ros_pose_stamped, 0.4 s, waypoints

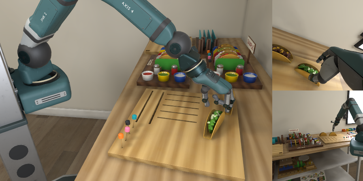R 468 -512 104, 20 8 -98, 34 -94 -1, 30, tips 15 16 124, 15 78 126, 6 43 74. Base. Camera -62 -893 495, 47 75 -46, 83 -55 -6
pose: {position: {x: 0.4685, y: -0.5120, z: 0.1041}, orientation: {x: -0.979, y: -0.173, z: -0.107, w: 0.022}}
gripper: {position: 0.0300}
thumb: {thumb_x: 0.0150, thumb_y: 0.0157, thumb_z: 0.1243}
index: {index_x: 0.0154, index_y: 0.0783, index_z: 0.1256}
middle: {middle_x: 0.0062, middle_y: 0.0433, middle_z: 0.0738}
base: {forward: 0.0000, left: 0.0000, turn_left: 0.000}

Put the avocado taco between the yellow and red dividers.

pose: {position: {x: 0.4676, y: -0.5128, z: 0.0766}, orientation: {x: -0.979, y: -0.168, z: -0.111, w: 0.022}}
gripper: {position: 0.0304}
thumb: {thumb_x: 0.0152, thumb_y: 0.0153, thumb_z: 0.1243}
index: {index_x: 0.0155, index_y: 0.0785, index_z: 0.1256}
middle: {middle_x: 0.0062, middle_y: 0.0433, middle_z: 0.0740}
